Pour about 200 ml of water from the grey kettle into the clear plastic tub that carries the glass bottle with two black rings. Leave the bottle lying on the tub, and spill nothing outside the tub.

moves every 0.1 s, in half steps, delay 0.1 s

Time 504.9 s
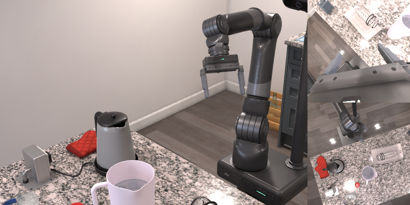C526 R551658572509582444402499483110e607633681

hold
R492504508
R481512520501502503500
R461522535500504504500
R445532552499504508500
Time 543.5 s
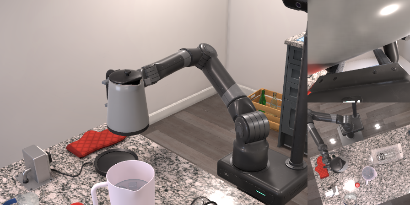C526 R445673614432500426498400502081e550683733

R446588549495498496500
R458600536496498494500
R467606531496498494500
R477608523
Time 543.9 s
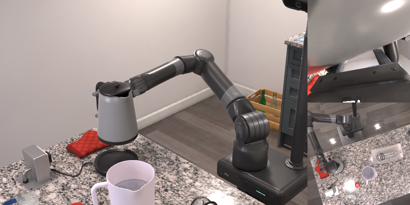C526 R434691624434500424498400502081e546694737

R481608518
R489596510
R495578507
R499552502494498493500
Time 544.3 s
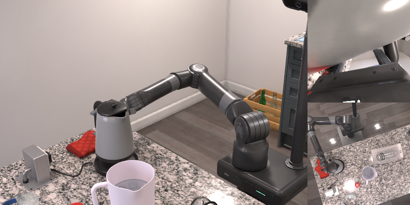C526 R429713628435500424498400502081e542714741

R500536500
R500522500
R502516501e500500500
R502508501
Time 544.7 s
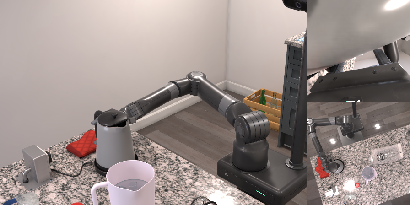C526 R429722629435499424498400503081e541722742

hold
hold
hold
hold
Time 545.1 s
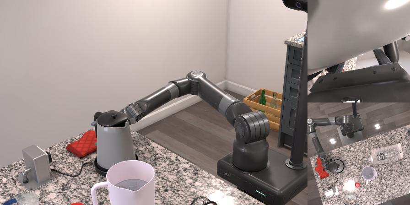C526 R429723629435500424495400504082e541721742

hold
hold
hold
hold
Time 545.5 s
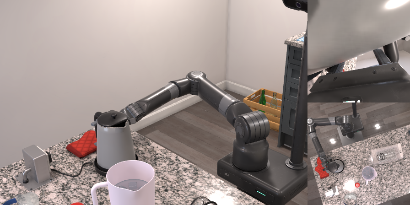C526 R429723629435500424495400504082e541721742

hold
hold
hold
hold
